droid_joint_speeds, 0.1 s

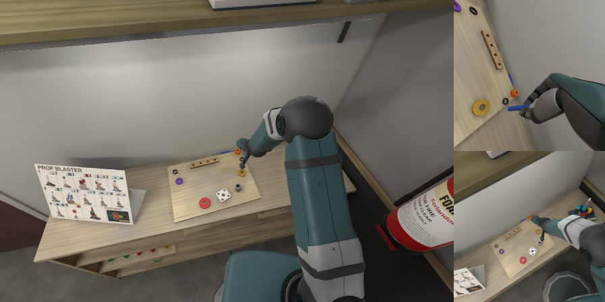R joints -21 47 107 -16 -30, 617 205 169, 25 -23 -94, 71 70 1, 0, tips 15 36 124, 16 57 125, 6 45 62. Torso joints 781. Base. Head 11 51. Camera 15 187 927, 61 12 -78, 19 -98 0

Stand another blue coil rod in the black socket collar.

[0.44, -0.19, 0.20, -0.02, 0.07, 1.00, 0.000, 0.000, 0.000, 0.000, 0.000, 0.000, 0.000, 0.000, 0.000, 0.000, 0.000, 0.000, 0.00, 0.00, 0.00]
